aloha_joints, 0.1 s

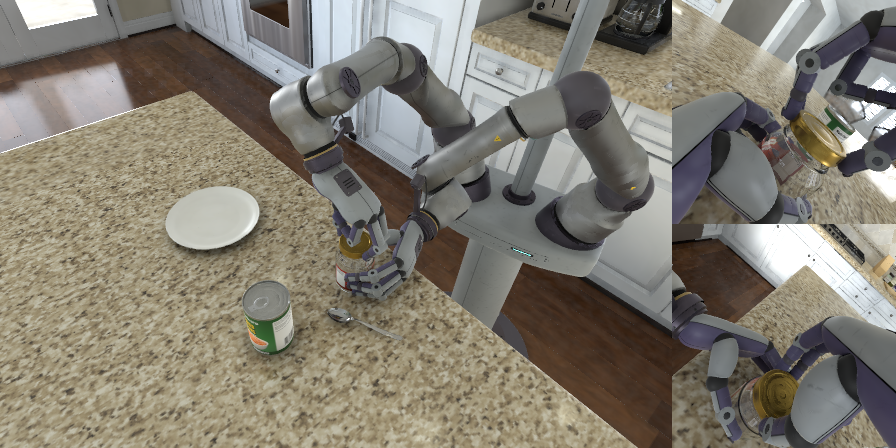R joints -11 43 43 15 86 -71, 582 -148 111, 0 -1 -100, 15 99 0, 52, tips 17 16 137, 26 84 138, 5 85 138, -11 28 70. L joints -46 52 100 49 -56 39, 590 -152 49, 66 -71 -25, -73 -68 0, 59, tips 17 -11 137, 26 -86 138, 6 -87 138, -15 -90 134. Camera 1035 133 666, -58 -42 -70, -59 81 1
[-0.795, 0.915, 1.740, 0.863, -0.982, 0.689, 0.56, 0.017, -0.011, 0.137, 0.026, -0.086, 0.138, 0.006, -0.087, 0.138, -0.015, -0.090, 0.134, -0.195, 0.748, 0.743, 0.260, 1.501, -1.245, 0.49, 0.017, 0.016, 0.137, 0.026, 0.084, 0.138, 0.005, 0.085, 0.138, -0.011, 0.028, 0.070]

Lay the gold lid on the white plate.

[-0.795, 0.915, 1.742, 0.861, -0.984, 0.690, 0.42, 0.017, -0.043, 0.131, 0.025, -0.070, 0.135, 0.005, -0.076, 0.135, -0.015, -0.086, 0.133, -0.196, 0.768, 0.686, 0.264, 1.548, -1.235, 0.35, 0.017, 0.047, 0.130, 0.025, 0.069, 0.135, 0.005, 0.069, 0.133, -0.011, 0.028, 0.070]
